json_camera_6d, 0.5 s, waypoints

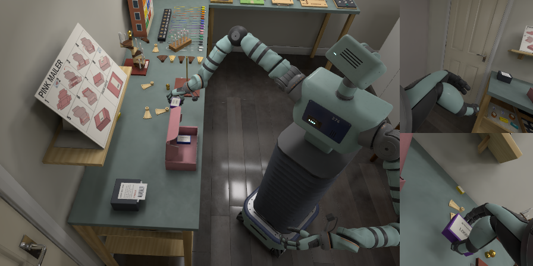R -135 -167 1555, -20 60 78, -97 -22 -8, 46, tips 12 8 104, 18 66 105, 4 66 105. L 316 368 1043, -64 -16 75, 72 -46 52, 34, tips 13 -16 105, 17 -63 105, 3 -62 105. Base. Camera 2042, 2 -63 -78
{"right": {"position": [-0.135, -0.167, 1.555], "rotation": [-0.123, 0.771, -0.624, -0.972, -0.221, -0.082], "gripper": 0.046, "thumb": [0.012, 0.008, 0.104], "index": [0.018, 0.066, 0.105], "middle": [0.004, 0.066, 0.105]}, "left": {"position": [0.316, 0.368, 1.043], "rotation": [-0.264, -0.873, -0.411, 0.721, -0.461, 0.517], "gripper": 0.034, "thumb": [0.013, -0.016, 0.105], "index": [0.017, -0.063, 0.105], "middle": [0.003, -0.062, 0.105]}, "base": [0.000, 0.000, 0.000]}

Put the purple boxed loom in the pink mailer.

{"right": {"position": [-0.028, -0.107, 1.486], "rotation": [-0.067, 0.775, -0.629, -0.979, -0.174, -0.110], "gripper": 0.031, "thumb": [0.013, 0.021, 0.103], "index": [0.017, 0.059, 0.104], "middle": [0.004, 0.062, 0.104]}, "left": {"position": [0.316, 0.370, 1.043], "rotation": [-0.264, -0.872, -0.412, 0.721, -0.462, 0.516], "gripper": 0.034, "thumb": [0.013, -0.016, 0.105], "index": [0.017, -0.063, 0.105], "middle": [0.003, -0.062, 0.105]}, "base": [0.000, 0.000, 0.000]}
